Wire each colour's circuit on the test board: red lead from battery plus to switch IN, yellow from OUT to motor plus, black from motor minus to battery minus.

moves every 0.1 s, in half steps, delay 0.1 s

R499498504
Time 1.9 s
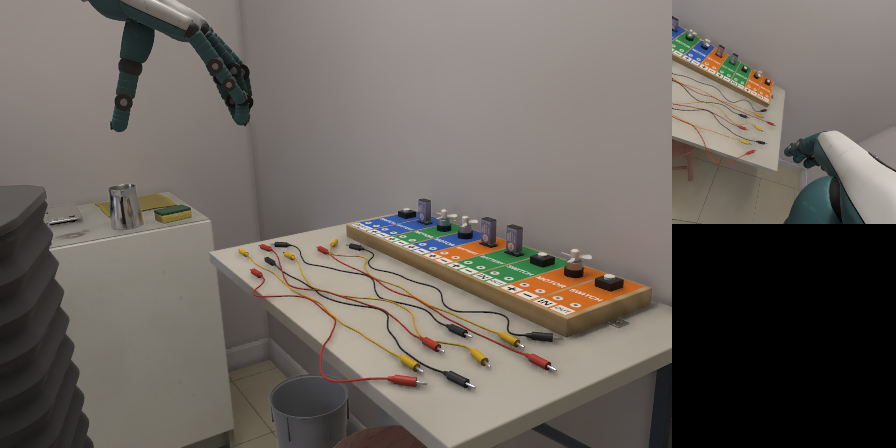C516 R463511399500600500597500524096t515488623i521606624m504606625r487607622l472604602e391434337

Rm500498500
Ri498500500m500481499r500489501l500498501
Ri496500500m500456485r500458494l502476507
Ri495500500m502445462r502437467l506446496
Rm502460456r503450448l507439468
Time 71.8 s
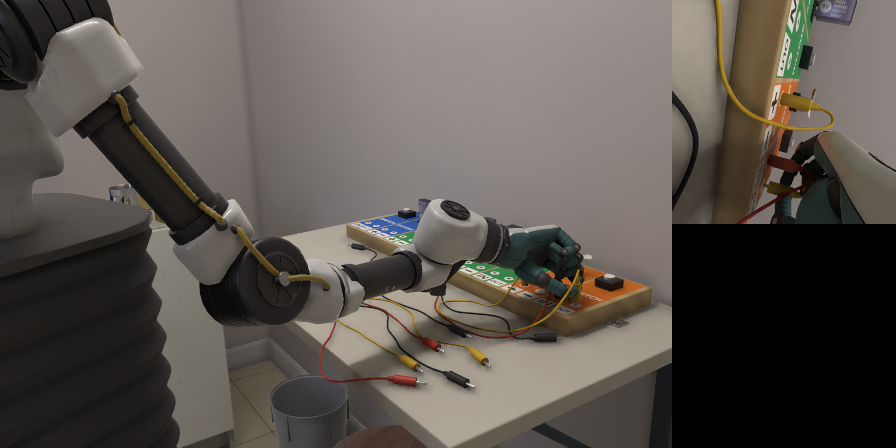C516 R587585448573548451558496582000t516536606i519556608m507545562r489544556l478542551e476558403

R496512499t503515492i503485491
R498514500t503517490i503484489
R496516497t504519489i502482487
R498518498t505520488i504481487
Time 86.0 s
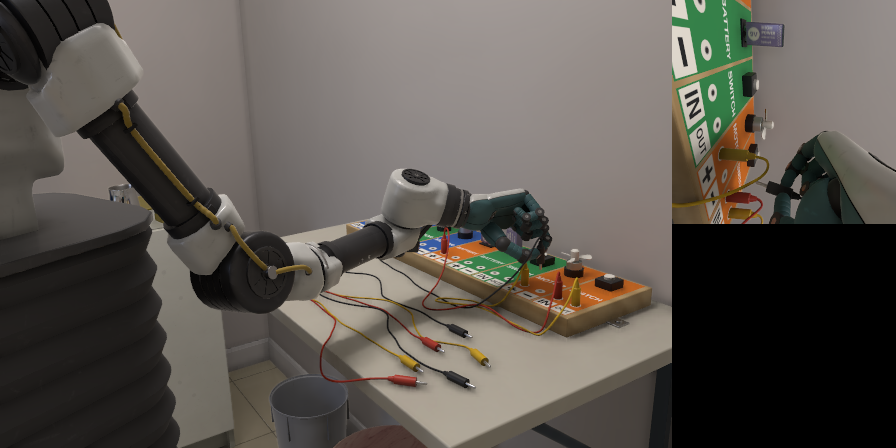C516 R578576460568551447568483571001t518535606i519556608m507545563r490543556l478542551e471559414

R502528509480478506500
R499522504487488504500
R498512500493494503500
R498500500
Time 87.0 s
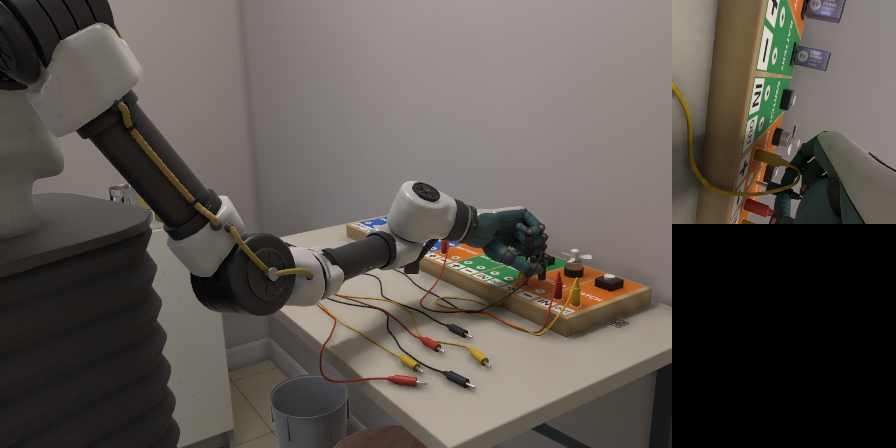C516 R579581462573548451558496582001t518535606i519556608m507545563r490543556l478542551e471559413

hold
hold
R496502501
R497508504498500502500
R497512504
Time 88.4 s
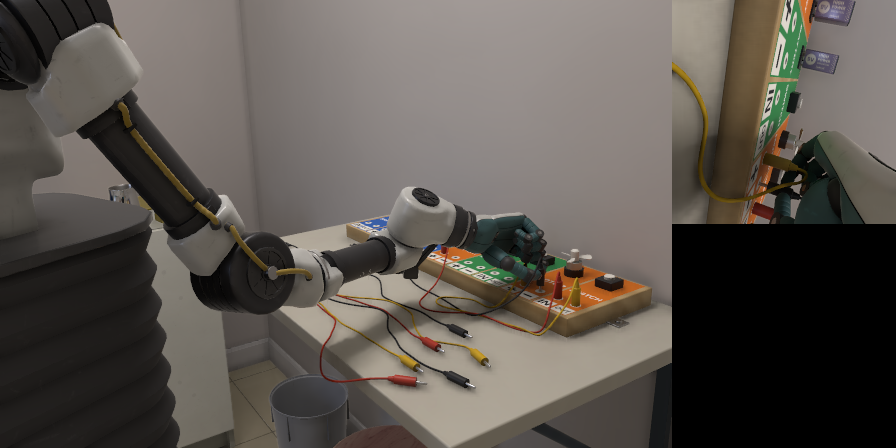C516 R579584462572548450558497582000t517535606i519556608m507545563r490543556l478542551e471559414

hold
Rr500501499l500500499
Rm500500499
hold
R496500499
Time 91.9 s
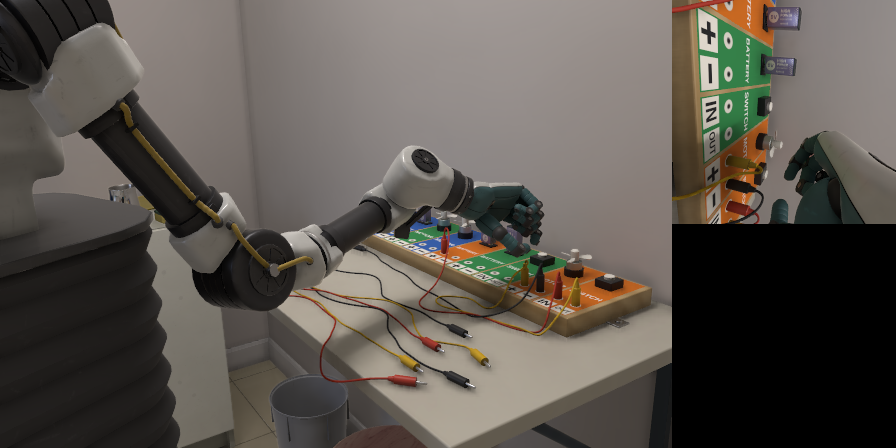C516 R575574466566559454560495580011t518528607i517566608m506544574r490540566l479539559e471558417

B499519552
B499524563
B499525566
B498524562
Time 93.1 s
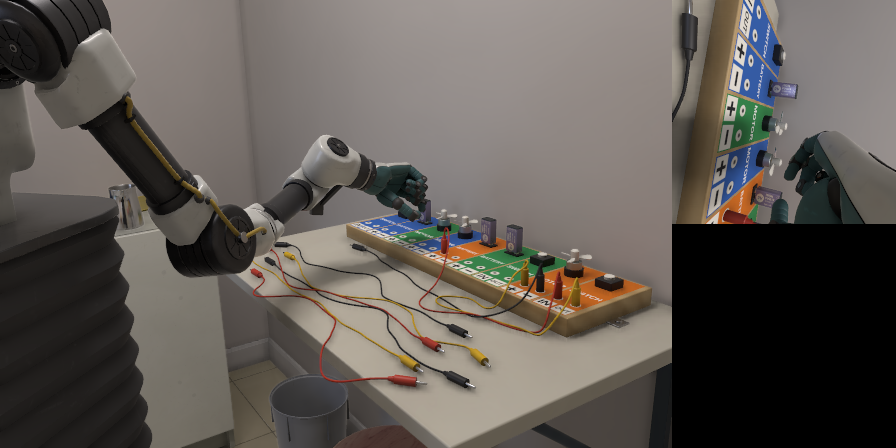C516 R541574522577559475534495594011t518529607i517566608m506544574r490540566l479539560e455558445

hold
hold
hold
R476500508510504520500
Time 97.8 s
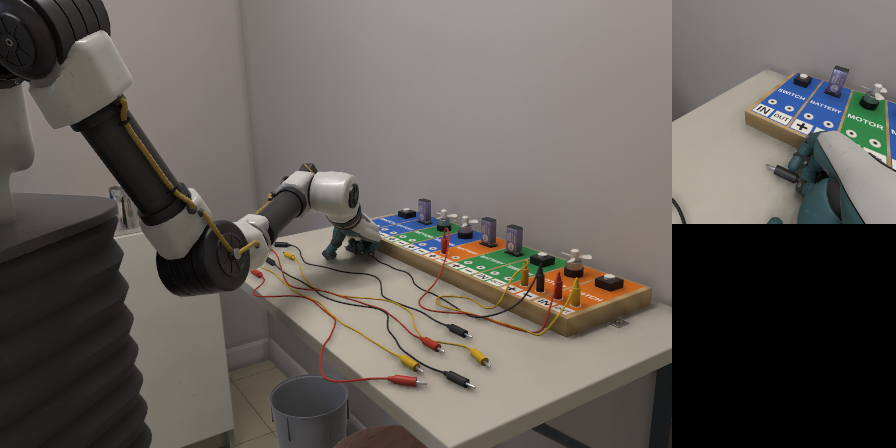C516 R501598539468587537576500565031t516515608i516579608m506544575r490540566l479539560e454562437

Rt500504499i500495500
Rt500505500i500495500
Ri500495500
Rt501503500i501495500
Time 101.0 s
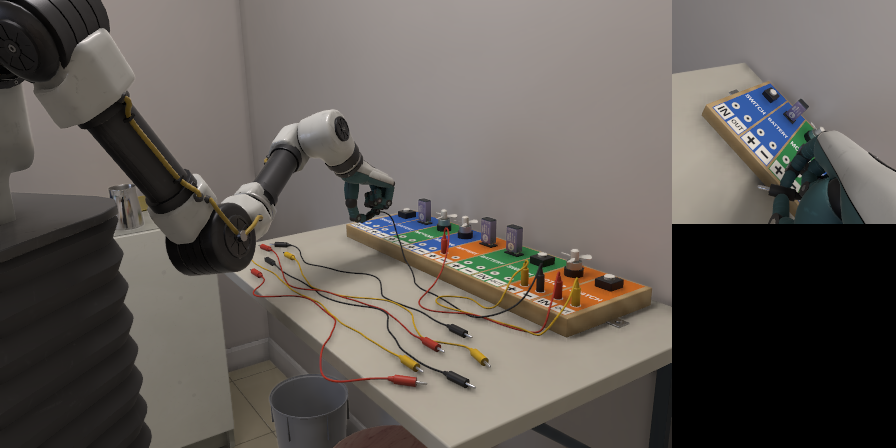C516 R519576526512599498570493571001t518534607i519555608m507545563r490542556l478541551e458557445

R586476433460494456500t500504497i501495497
R588480435460494456500t500504498i501496498
R589484440460494454500t500503498m500500501r500500501l501500501
R585492447462494454500t500504498i501495498m500500502r500500502
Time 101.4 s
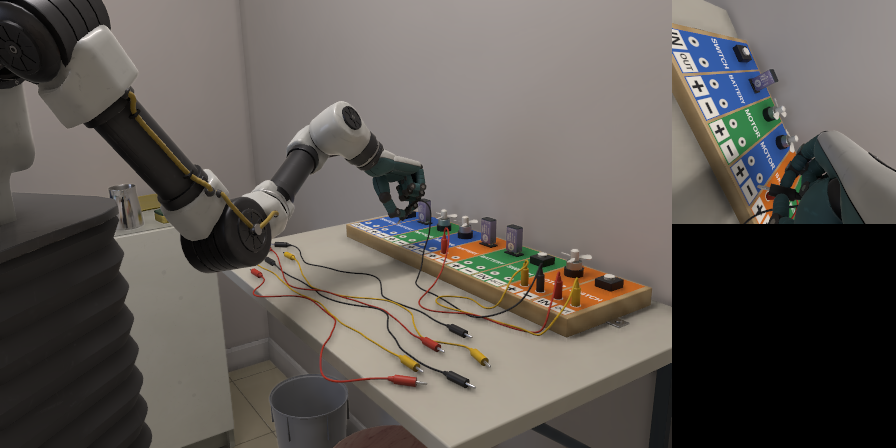C516 R537572513540588474565493576001t518534607i519555608m507545563r490543556l478542551e463555443

R575506457462494454500t500505497i501494497m500500501r500500501
R561522471462494456500
R539538487465494461500t500506496i501493496m500500499r500500499l500500499
R518546499472494468500t500507496
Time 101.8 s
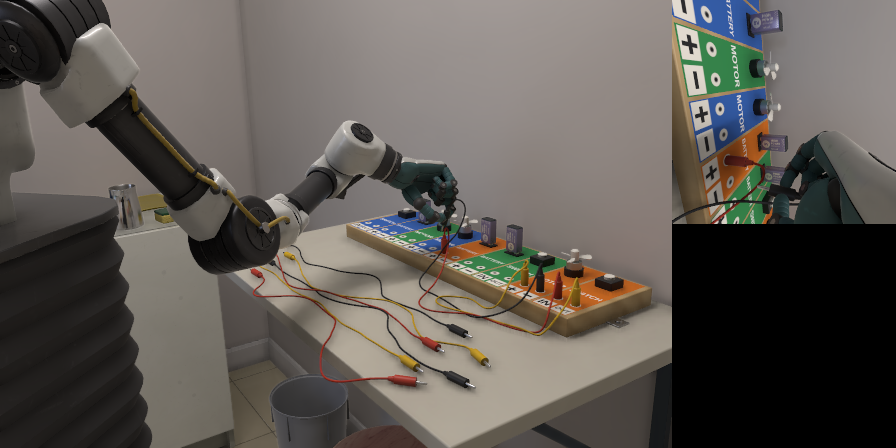C516 R552574505564563456560495580001t518534607i519555608m507545564r490542557l479542552e464555442

R506548503482496478500m500500499r500501499
R499538504489498486500t500504498i501495498
R500518502t500503498i501496498
Rm500500502r500499501l500499501
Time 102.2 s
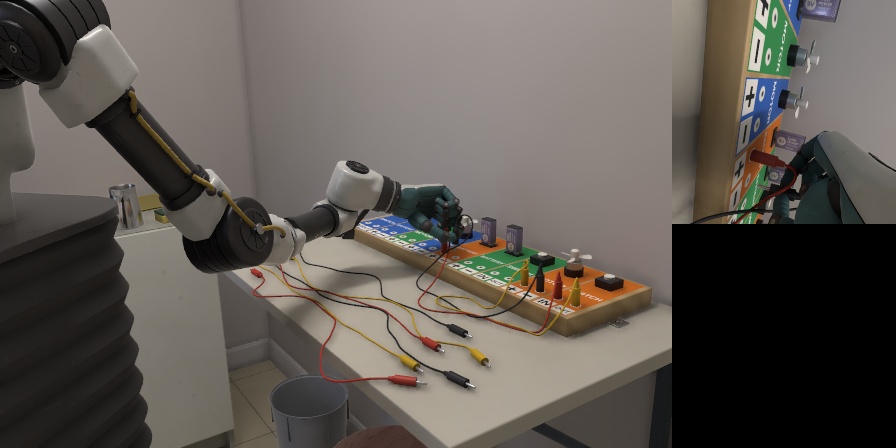C516 R554582505572548451558497582001t518534607i519555608m507545563r490543556l478542551e461556444

R498496498r500499502l501499502
Rm500499503r500499502
hold
hold
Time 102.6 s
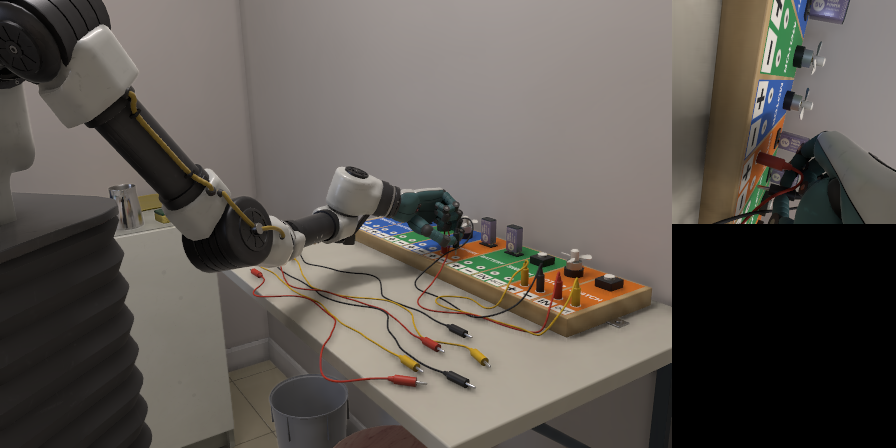C516 R555582505573548451558497582001t518534607i519555608m507544566r490542558l479541553e462556444

R496500497507500495500
R494502499512498492500
R494506497511498494500
R496504499
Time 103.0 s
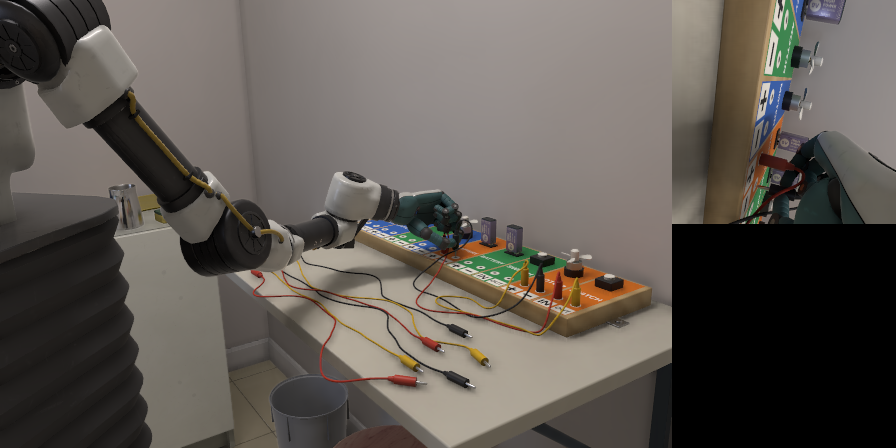C516 R554584505575548454557490582001t518534607i519555608m507544567r490542558l479541553e461557442

hold
R498500500
hold
hold
hold
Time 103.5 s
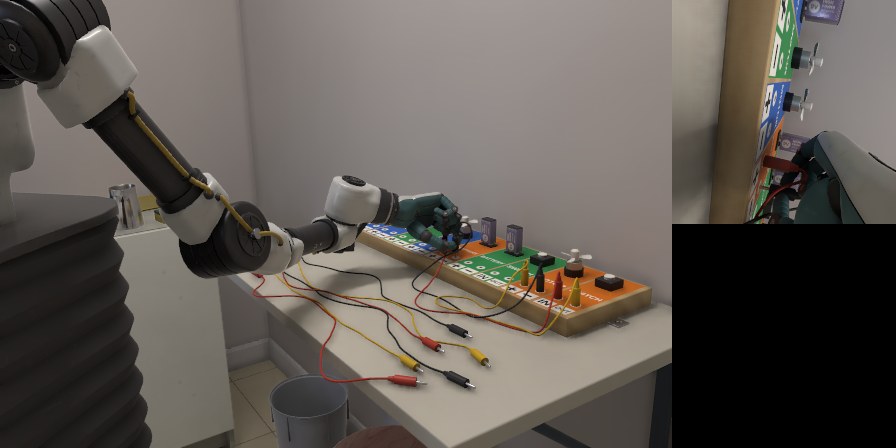C516 R554584505575548454557490582001t518534607i519555608m507544567r490542558l479541553e461557442

R498498500t500506497i501493497r500500501l500500501
R498500500t500509495i501490495m500501499r499500500l500501500
R496500499t500510495m500501498r500501499l500501499
Ri502490495m500501498r500501498l500501498
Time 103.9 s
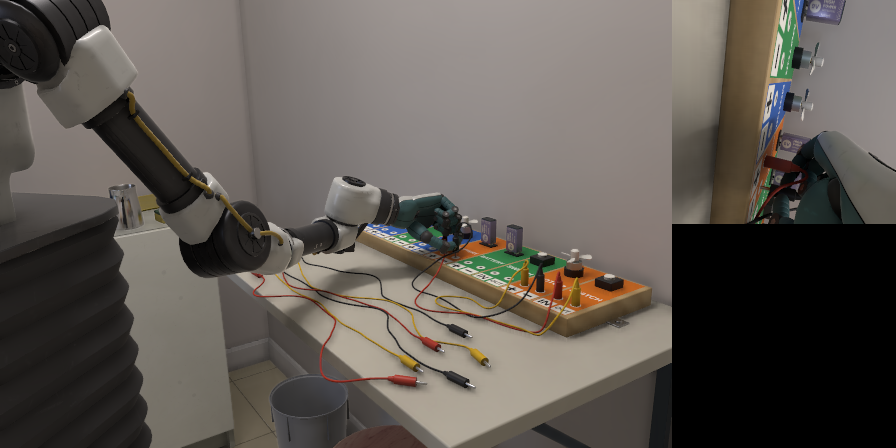C516 R554585505575548454557490582001t518534607i519555608m507544565r490542559l478541553e461557442

Rm500500498r500501498
R498498498i502490494
hold
R498500498t501512494i502489494m500501499r500500499l500500499
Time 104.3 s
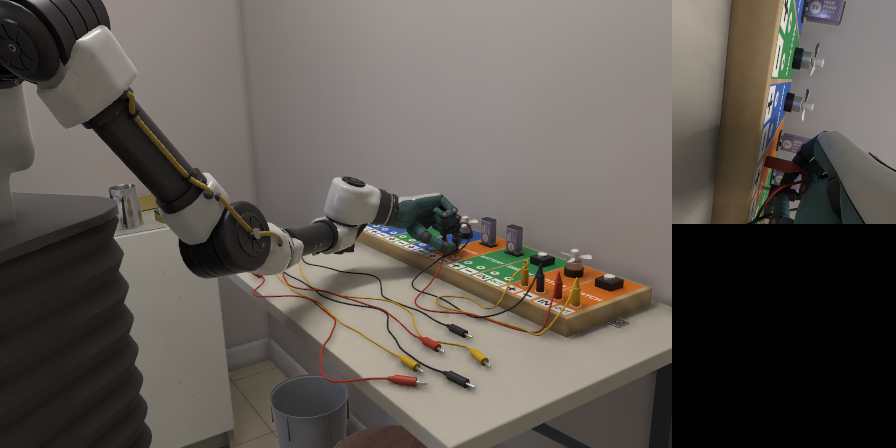C516 R554585505575548454557490582001t518534607i519554608m507544564r490543557l478542552e461557442

R498504500t501514492i503487492
R498508498t501516491i502485490
R496510497t502517490i502483489
R496512497t503519488i504482487
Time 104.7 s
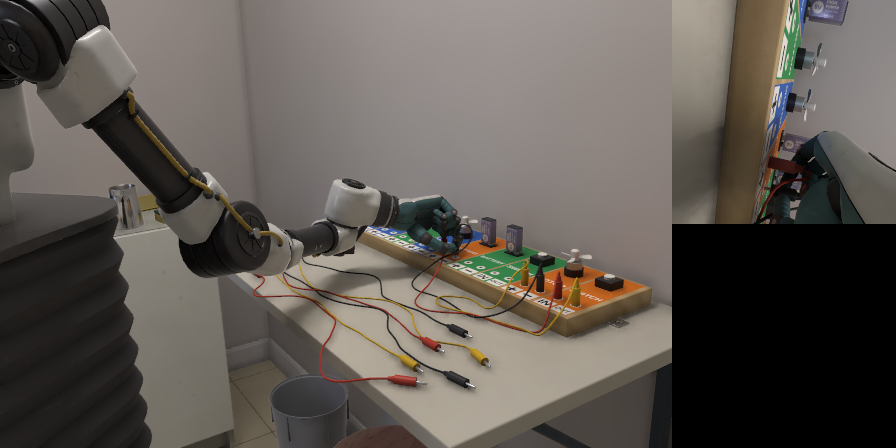C516 R554586505575548454557489582001t517534607i519555608m507545563r490543556l478542551e461557442

R496512497t503521487i504480486
R496514499
R498516500
R498520500
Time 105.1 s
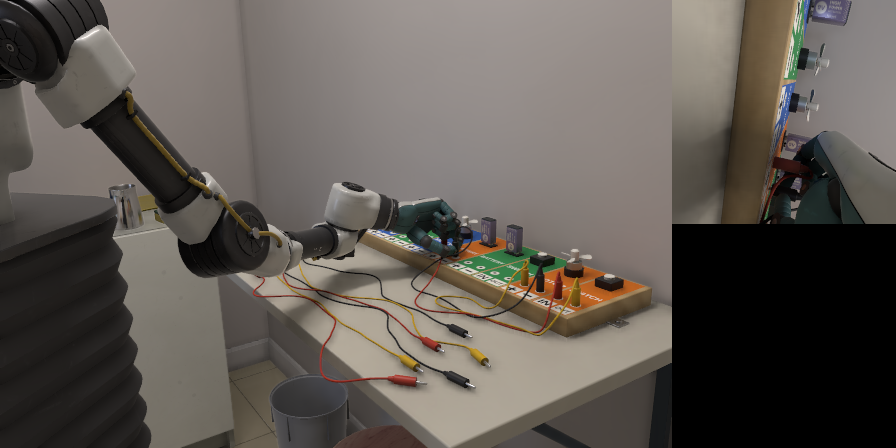C516 R554588505575548454557489582001t517534607i519555609m507545563r490543556l478542551e461557442

R498520498
R496518497
hold
R498498500
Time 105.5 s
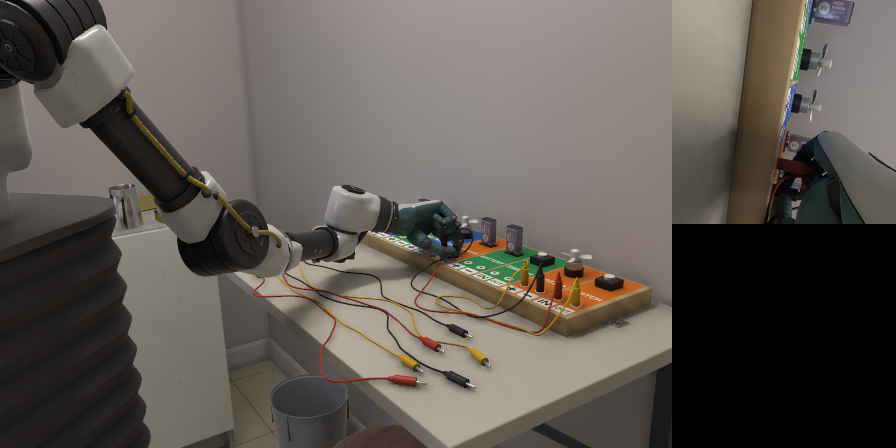C516 R554588505575548455557489582000t516535606i519555609m507545563r490543556l478542551e461556442

hold
hold
hold
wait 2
R496498499t503519489i504482487m500499501l500500501
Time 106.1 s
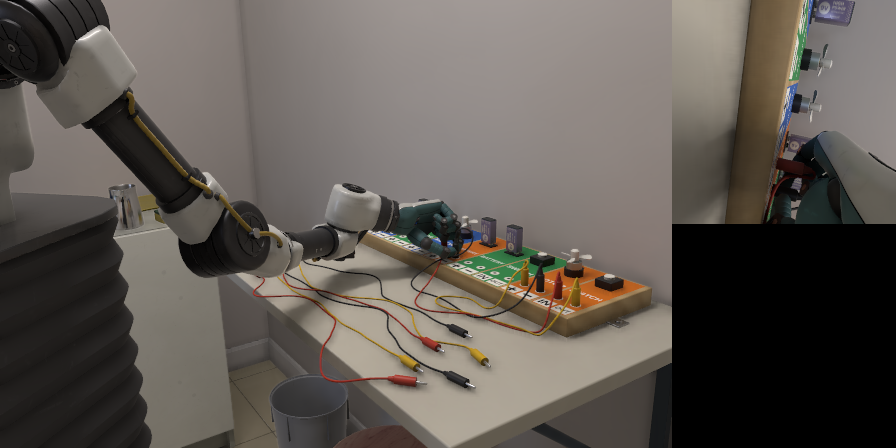C516 R554588505575548454557490582000t516534607i519555609m507545563r490543556l478542551e461557442

R496492499t503510495i502493494m500499505r500498503
R489474502500500502500t501499499i499506498m499499506r500499505l501498504
R482452507501500506500t501494501i499511499m499499508r500498506l501498507
R480422510507498518500t500492502i498511500m500499507l501498506
R482414509509496526500t500494501i499507501m500500502r500500502
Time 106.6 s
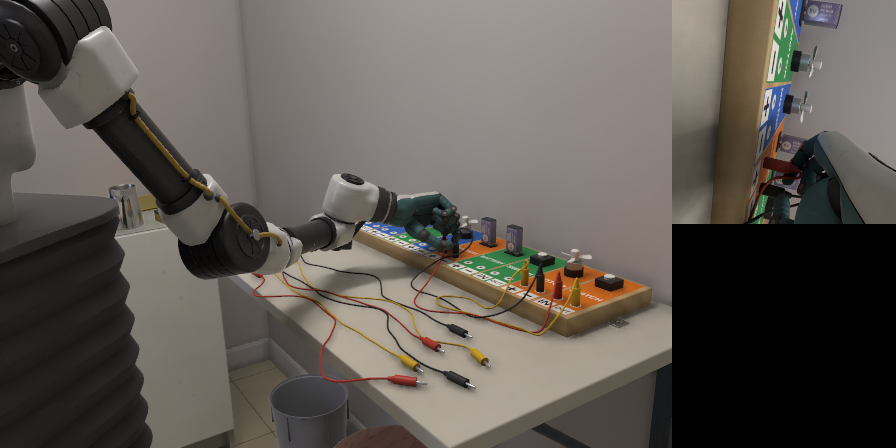C516 R552579507571555456557492582011t518528608i518566608m506543573r490540563l478539558e461557442

R489434506506496522500t500498499i500502500m500500502r500500502l500500502
R494468501502498511500i500499500r500500502
Rm500500502r500500502
Rr500500502
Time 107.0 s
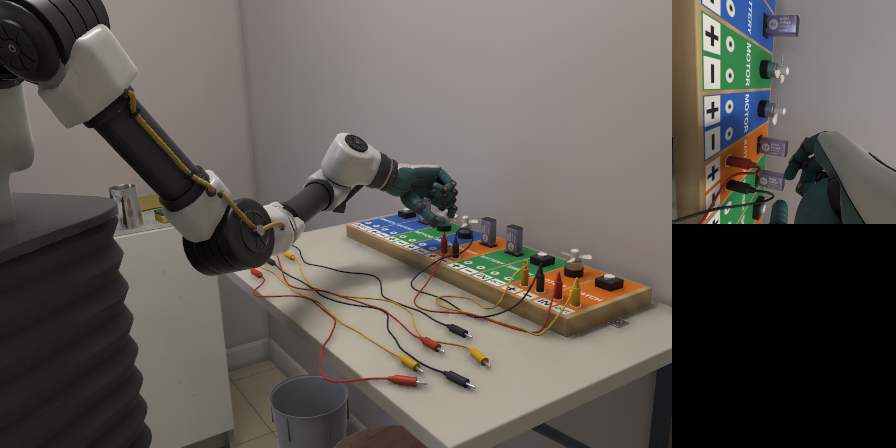C516 R551573507568561458556495583012t518528607i518566608m506543574r490541565l478539559e462556442

R498496500l501500500
B500502496
B500508486
B500517471
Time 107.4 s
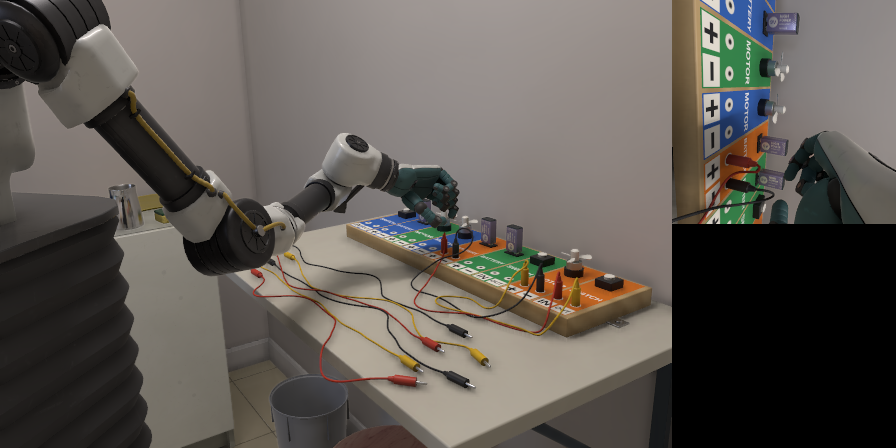C516 R551574505567561457557495582012t518528606i517566608m506543574r490541566l479539559e462556441

B501526457
B501533443
B502539434
B502542428
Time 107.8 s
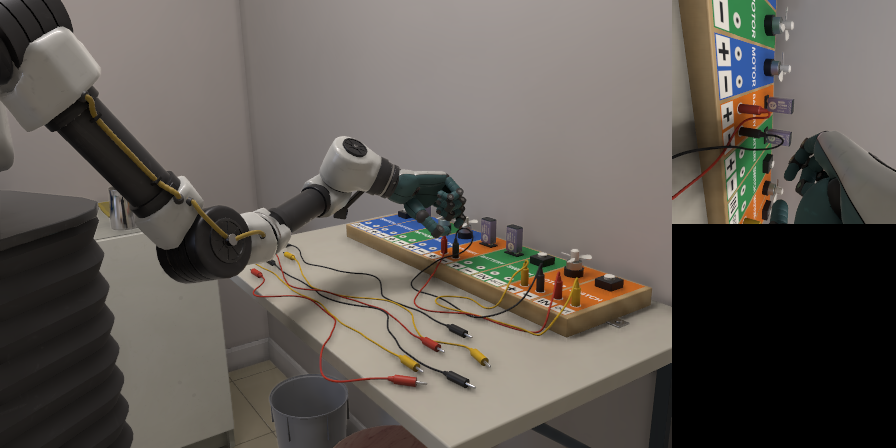C516 R548573481558561446571495571012t518528606i517566608m506543574r490541566l479539559e451556434

B503545424
B503544424
B502541429
B502537436
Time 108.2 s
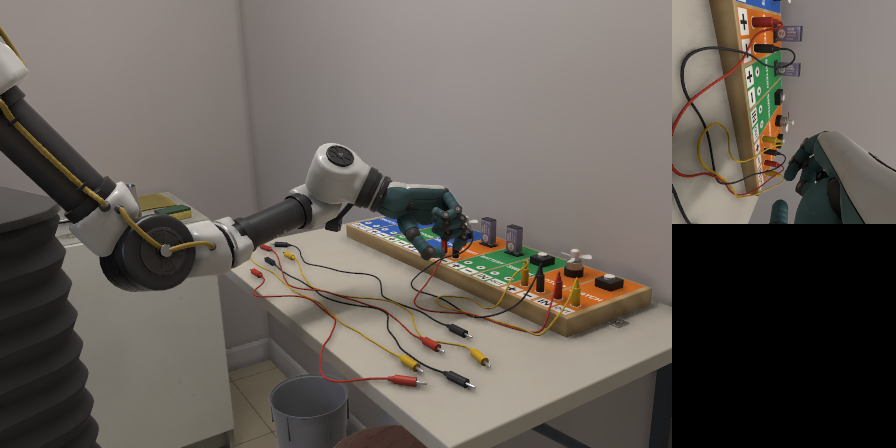C516 R541573455547561436583494556012t518528606i517566608m506543574r490541566l479539559e435556427

B501531447
B501522461
B500513476
hold
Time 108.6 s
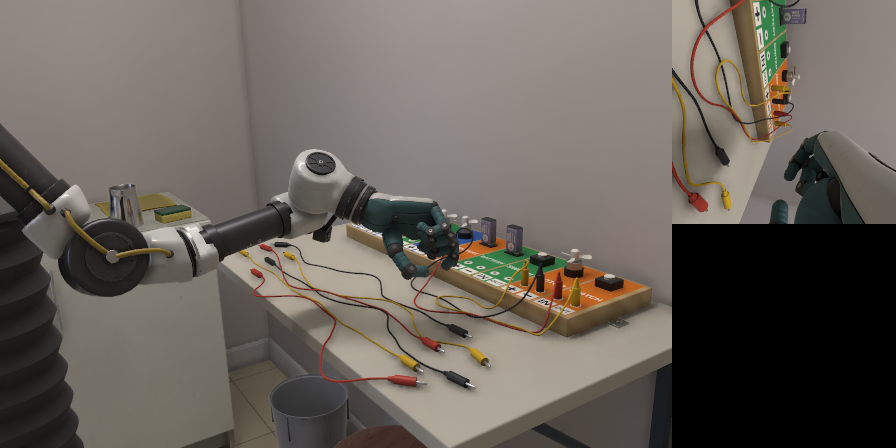C516 R534573440539561431589494546012t518528606i517566608m506543574r490541566l479539559e426556424

hold
hold
hold
hold
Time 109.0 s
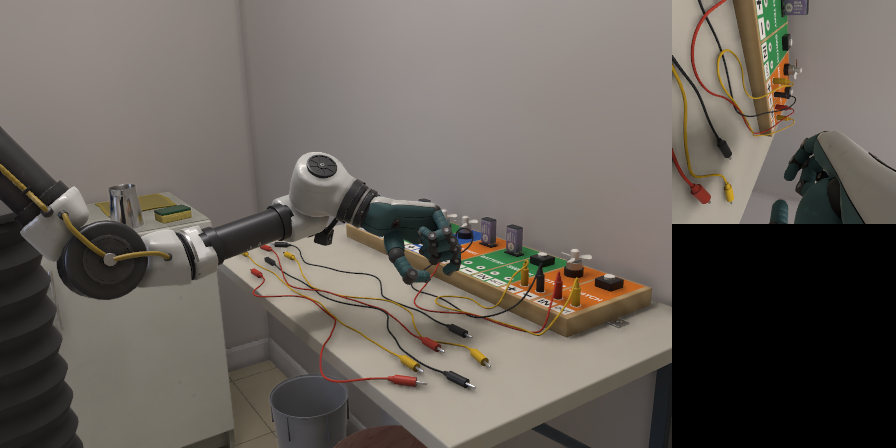C516 R535574439539561431589495545012t518528606i517566608m506543574r490541566l479539559e425556424

hold
R496496501
hold
hold
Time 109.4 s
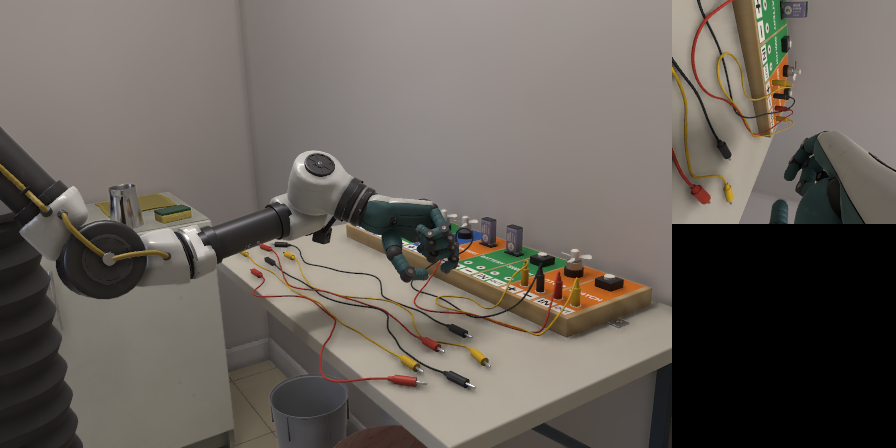C516 R534573439539561431589495546012t518528606i517566608m506543574r490541566l479539559e425556424

hold
hold
R491526492509498508500
R487558481519496516500
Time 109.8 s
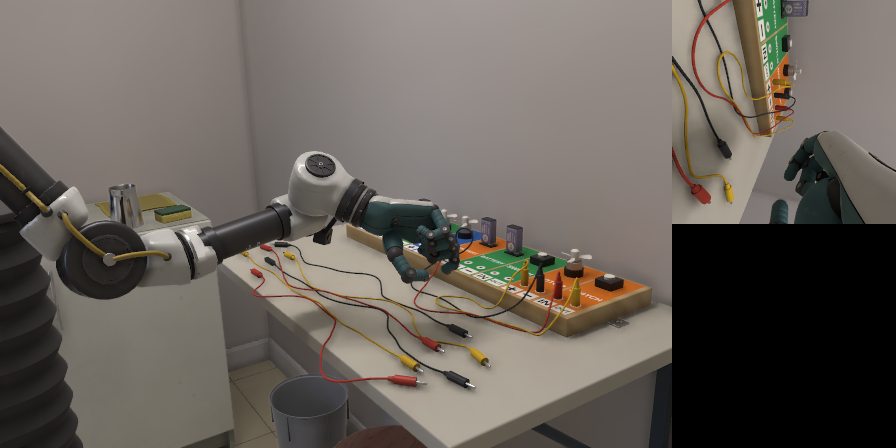C516 R533577438538564433589496546012t518528606i517566608m506543574r490541566l479539559e425556424

R485580475524494523500
R486574475524494521500
R489550484515496515500
R493518493509498506500
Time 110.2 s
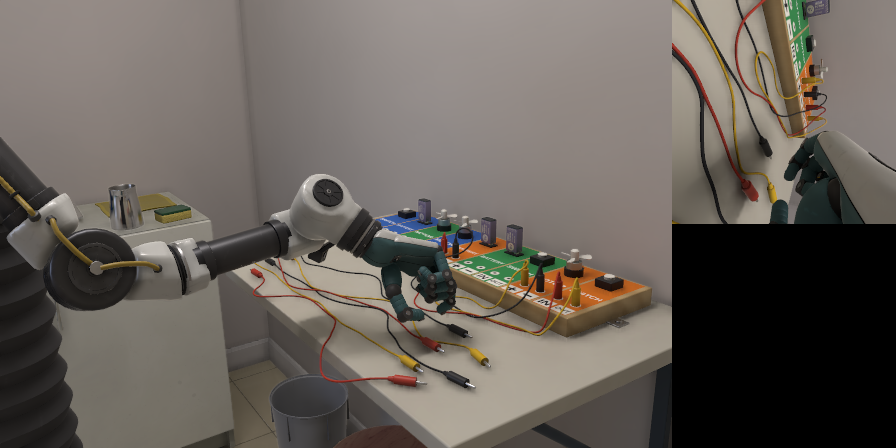C516 R531590435531576443588500548012t518528606i517566608m506543574r490541566l479539559e424557416

hold
hold
hold
hold
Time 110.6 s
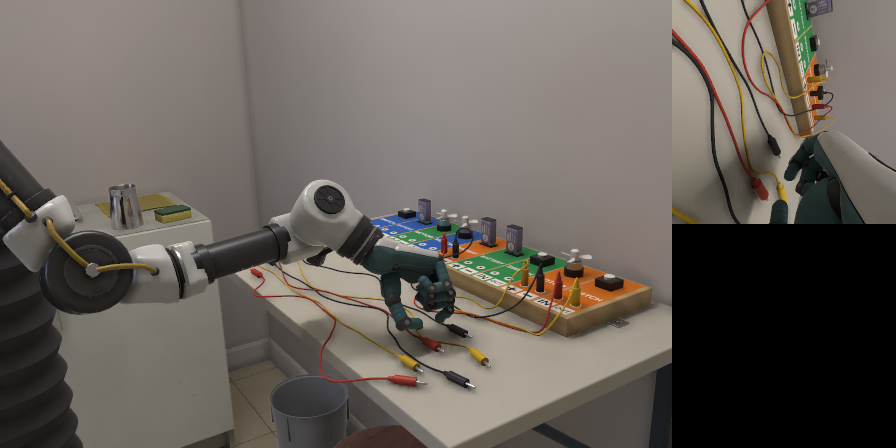C516 R531590435531577444587500549012t518528606i517566608m506543574r490541566l479539559e424557415

hold
R500496500
hold
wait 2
R496514499498494500500t500502500
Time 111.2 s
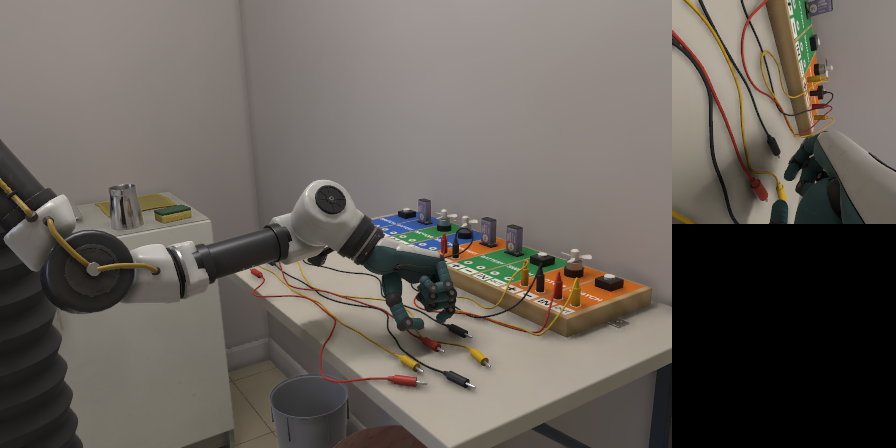C516 R532590435531577444587500549012t518528606i517566608m506543574r490541566l479539559e424557416

R494532497498488500500t500504499i501496499m500500499r500500499
R493540497t500502500i500498500m500501500r500499500
R494528499500494500500t500504498i501495498m500500499r500500499l500500499
R496514501t500499500i499500500m500500501r500500501l500499500
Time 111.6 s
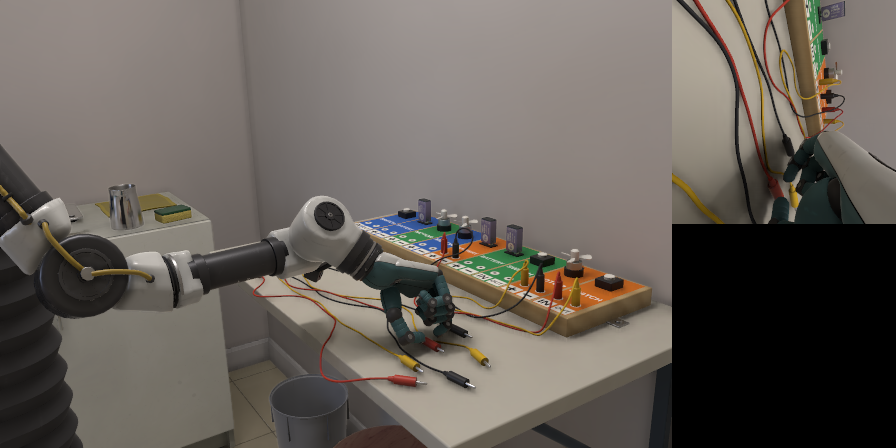C516 R531597434534576445584500554006t518532605i518562607m506544574r490540565l479539559e422558414

Rt500503499i500496499m500500499r500500499l500500499
Rt500499501i500502501m500500501r500500501l500500501
hold
hold
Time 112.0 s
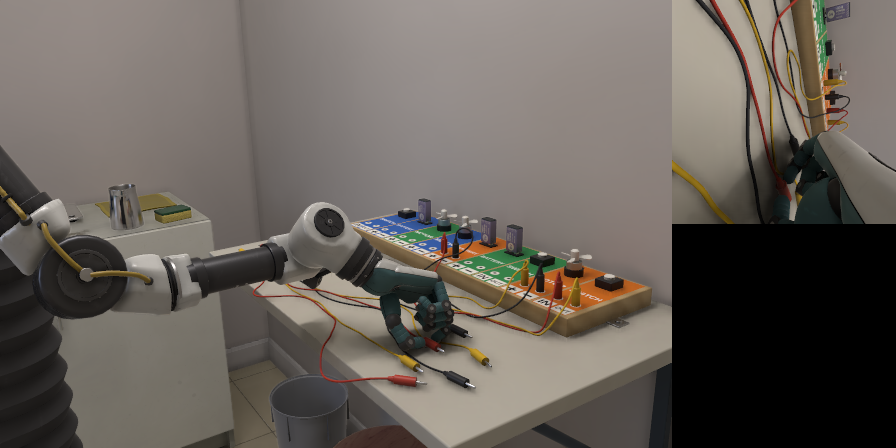C516 R531598434534576446584500554006t518532606i518563607m506543574r490540566l479539560e422558414

Rt500504500i500496500
R498498500
Rt500504500i500495500
Rt500502500i501495500
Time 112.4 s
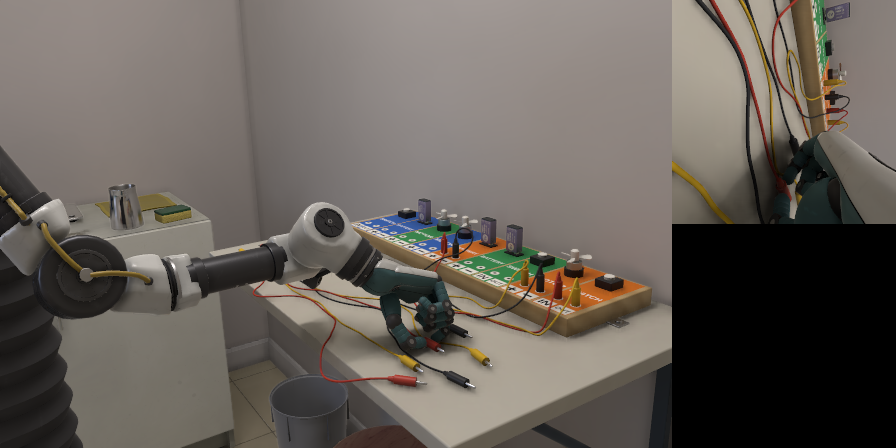C516 R531598434535577446584500554001t518535606i518559608m506543574r490540566l479539560e422558414

Rt500499500i500499500
R498498500t500500499i500497499m500500499r500500499l500500499
Rt500504497i501494497m500500497r500500497l500500497
Rt501507496i502492496l501500497
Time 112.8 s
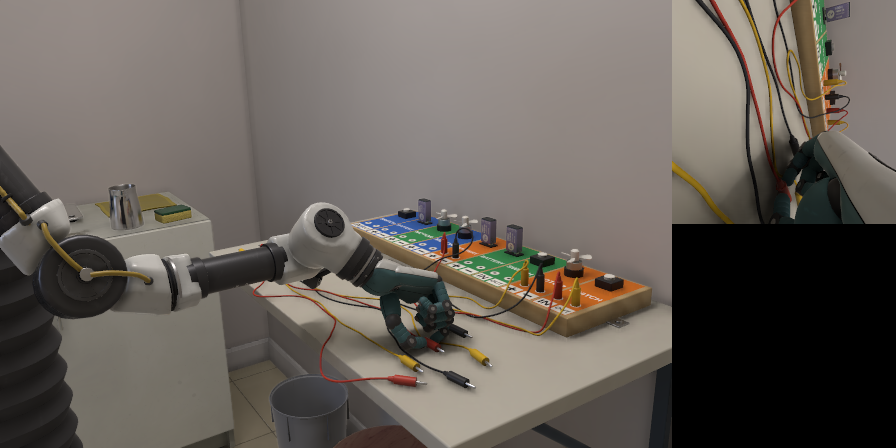C516 R531598434534577446584500554001t518535606i518558608m506543572r490540564l478539558e422558414

Rt501507497m500500497r500500497
R498496500m500500497r500500497l501501497
R496484487500496500500m500500497
R497472473500488500500t501507497i501492496m500500497r500500497l500500498
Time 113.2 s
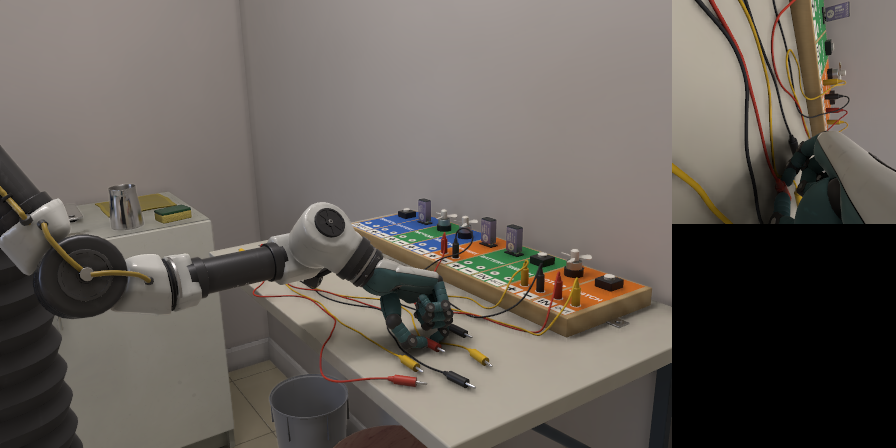C516 R531597434535577446584500554001t518535606i519557608m506544569r490540561l479540555e422558414

R499470451498468498500t500506497i500493497m500500497r500500497l500500498
R500480439500448500500t500504498i500496498m500500497l500500498
R497490432500436500500t500504499m500500497r500501498l500501498
R498492435500434500500t500505498
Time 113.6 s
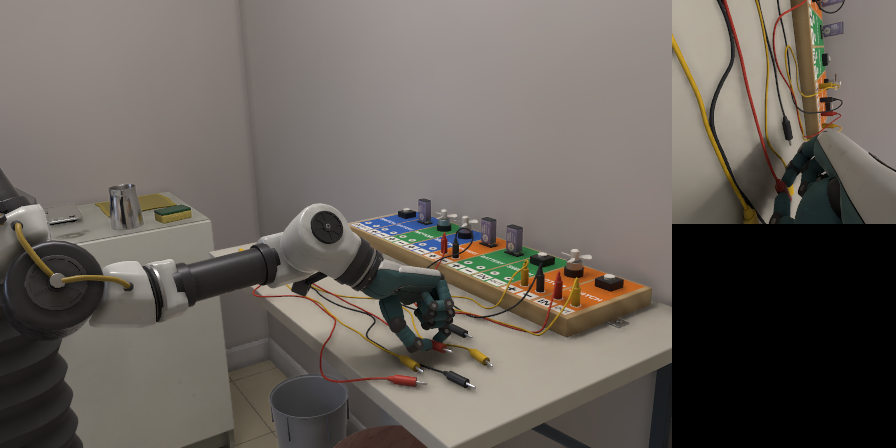C516 R532594422551576460561501579001t518535606i519557608m506544565r490541558l479540552e421554392

R497494442500440500500i501495497m500501498r500501499l500501499
R499494453502450500500t501506497i501494497r499501499l500501499
R499496463502458500500t501507496i501493496
R498496467502462500500m500501499r500501499
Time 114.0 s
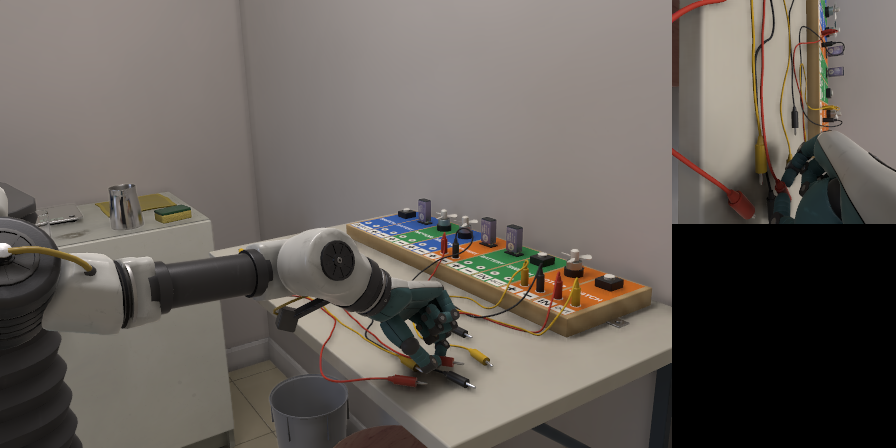C516 R532593415561576477535500594001t518535606i519557608m506545564r490542557l478542551e424541372

R499496465500464500500t500507497r500501499
R497500465500468502500
R497502465500468502500r500501499
R496504467500468502500t501506497i501494497
